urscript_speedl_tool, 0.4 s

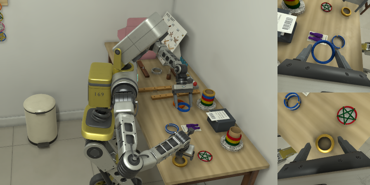R 303 1116 1166, 18 87 46, 93 0 -37, 90. L 345 1064 1508, 13 78 -61, -97 -1 -23, 76. Base. Camera 1947, 5 55 83, 100 -8 0

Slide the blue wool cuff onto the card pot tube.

speedl(in_tool([0.000, 0.000, 0.000, 0.00, 0.00, 0.00]), a=5) # right
rq_move(45) # right
speedl(in_tool([0.168, -0.149, 0.087, 0.42, 0.00, -0.51]), a=5) # left
rq_move(93) # left
set_base([0.000, 0.000, 0.000])
